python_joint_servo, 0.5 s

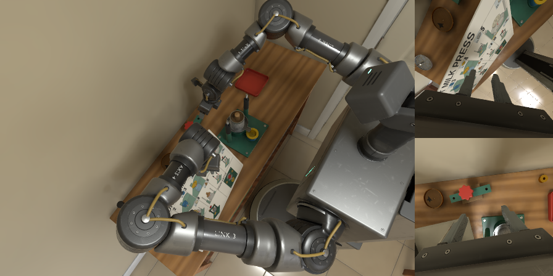R joints 107 3 -119 88 -59 0 -10, 603 -43 1052, 30 3 -95, 11 -99 0, 74. L joints 119 30 -111 128 -70 16 -57, 425 200 1132, 0 0 -100, -89 -45 0, 35. Torso joints 840. Base. Camera 191 359 1993, 32 -28 -91, -82 -56 -11
right.servo_j([1.861, 0.048, -2.083, 1.540, -1.024, -0.002, -0.177])
right.gripper.move(0.074)
left.servo_j([2.078, 0.526, -1.938, 2.234, -1.223, 0.278, -0.996])
left.gripper.move(0.035)
torso.move(0.840)
base.move(0.000, 0.000, 0.000)

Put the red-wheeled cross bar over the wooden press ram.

right.servo_j([1.670, -0.190, -2.201, 1.027, -0.898, 0.087, -0.386])
left.servo_j([2.080, 0.524, -1.937, 2.234, -1.223, 0.281, -0.993])
